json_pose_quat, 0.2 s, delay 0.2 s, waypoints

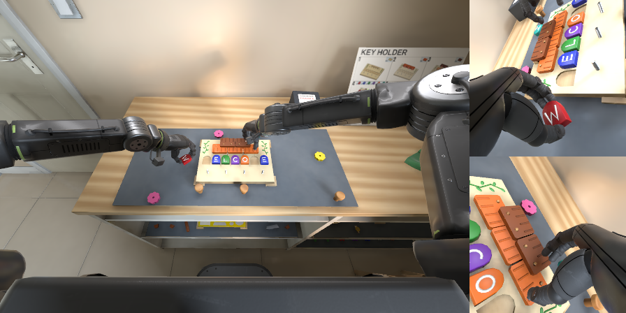R 553 -59 69, -1 -1 -100, 89 45 -2, 45, tips 12 11 105, 20 68 105, 5 68 105, -8 34 55, -18 33 49. L 489 174 59, -1 1 -100, -66 75 2, 31, tips 12 -18 104, 20 -61 105, 5 -62 105, -8 -34 49, -18 -35 44. Base. Head 0 54. Camera 127 0 566, 59 0 -81, 0 -100 0
{"right": {"position": [0.553, -0.059, 0.069], "rotation": [0.001, -0.525, -0.851, 0.010], "gripper": 0.045, "thumb": [0.012, 0.011, 0.105], "index": [0.020, 0.068, 0.105], "middle": [0.005, 0.068, 0.105], "ring": [-0.008, 0.034, 0.055], "little": [-0.018, 0.033, 0.049]}, "left": {"position": [0.489, 0.174, 0.059], "rotation": [0.001, 0.354, -0.935, -0.008], "gripper": 0.031, "thumb": [0.012, -0.018, 0.104], "index": [0.020, -0.061, 0.105], "middle": [0.005, -0.062, 0.105], "ring": [-0.008, -0.034, 0.049], "little": [-0.018, -0.035, 0.044]}, "base": [0.000, 0.000, 0.000], "head": [0.001, 0.941]}

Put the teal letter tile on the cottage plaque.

{"right": {"position": [0.605, -0.076, 0.075], "rotation": [-0.002, -0.332, -0.943, 0.001], "ring": [-0.008, 0.034, 0.056], "little": [-0.018, 0.032, 0.050]}, "left": {"position": [0.500, 0.116, 0.056], "rotation": [-0.017, 0.657, -0.754, 0.013], "gripper": 0.017, "thumb": [0.015, -0.040, 0.097], "index": [0.019, -0.049, 0.102], "middle": [0.005, -0.050, 0.101], "ring": [-0.008, -0.035, 0.047], "little": [-0.018, -0.034, 0.044]}, "base": [0.000, 0.000, 0.001]}
